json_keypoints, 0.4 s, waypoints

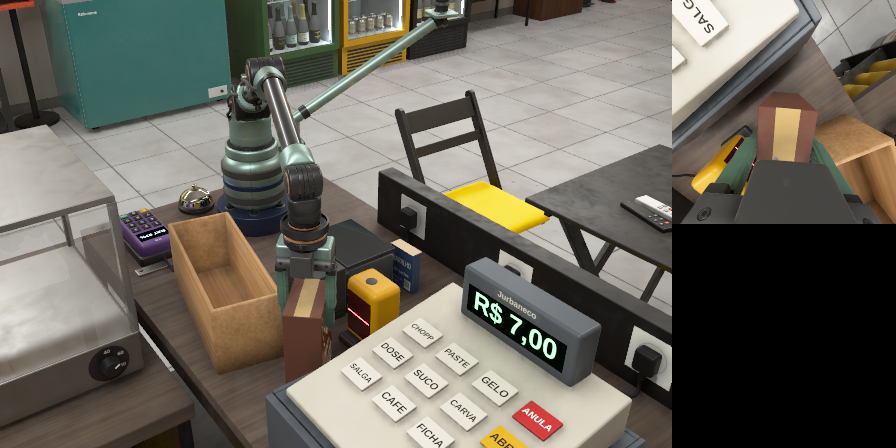R 560 -64 128, -1 0 -100, -48 -88 0, 59. Camera 1399 -333 791, -81 31 -49, 36 93 -1
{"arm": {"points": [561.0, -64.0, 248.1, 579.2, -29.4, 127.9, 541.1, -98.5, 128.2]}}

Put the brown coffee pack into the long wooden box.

{"arm": {"points": [560.7, -63.9, 301.6, 576.9, -33.6, 181.5, 543.5, -94.1, 181.6]}}
